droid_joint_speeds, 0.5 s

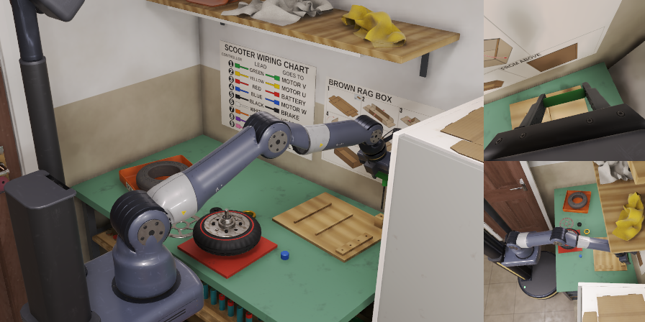R joints 12 74 23 5 53 -11, 832 -152 174, 51 -3 -86, -6 -100 0, 71. Torso joints 552. Base. Camera -595 -1011 1060, 62 64 -45, 72 -70 -1

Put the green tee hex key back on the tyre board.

[0.00, 0.01, 0.05, 0.03, -0.06, -0.02, 0.44, 0.000, 0.000, 0.000, 0.000]
